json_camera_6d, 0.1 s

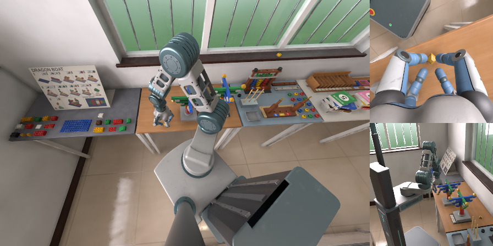R -137 -7 850, 0 49 87, -46 -77 43, 32, tips 0 -26 158, 26 0 157, 0 26 158, -26 0 157. Base. Head -36 61. Camera 1530, 0 -48 -88
{"arm": {"position": [-0.137, -0.007, 0.850], "rotation": [-0.885, 0.407, -0.225, -0.465, -0.774, 0.430], "gripper": 0.032, "thumb": [0.000, -0.026, 0.158], "index": [0.026, 0.000, 0.157], "middle": [0.000, 0.026, 0.158], "ring": [-0.026, 0.000, 0.157]}, "base": [0.000, 0.000, 0.000], "head": [-0.636, 1.067]}

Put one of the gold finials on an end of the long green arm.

{"arm": {"position": [-0.136, -0.005, 0.853], "rotation": [-0.886, 0.406, -0.226, -0.465, -0.775, 0.428], "gripper": 0.032, "thumb": [0.000, -0.026, 0.158], "index": [0.026, 0.000, 0.157], "middle": [0.000, 0.026, 0.157], "ring": [-0.026, 0.000, 0.157]}, "base": [0.000, 0.000, 0.000], "head": [-0.636, 1.066]}
